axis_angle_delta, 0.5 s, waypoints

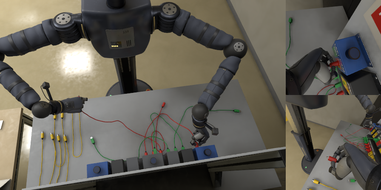R 301 -261 217, -42 0 -91, 0 100 0, 3, tips 17 34 106, 18 58 108, 6 45 62, -10 43 56, -22 42 51. L 609 300 154, 54 -50 -68, -4 -82 57, 1, tips 17 -35 105, 18 -59 108, 6 -45 63, -10 -43 56, -22 -42 51. Base. Camera 709 11 1108, -40 7 -91, 15 99 1

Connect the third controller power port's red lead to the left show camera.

right position: -0.5 0.8 -5.8; gripper: 0.0; thumb: 0.1 1.1 -0.5; index: 0.3 -1.4 -0.9; middle: 0.0 -0.1 0.1; ring: 0.0 -0.1 0.0; little: 0.0 0.0 0.0
left position: 0.3 0.0 0.1; rotation: -0.53 -0.53 -0.66 0.3; gripper: 0.6; thumb: 0.0 0.4 0.0; index: 0.0 -0.3 0.0; middle: 0.0 0.1 0.0; ring: 0.0 0.0 0.0; little: 0.1 0.1 0.1
base: 0.0 0.0 0.0
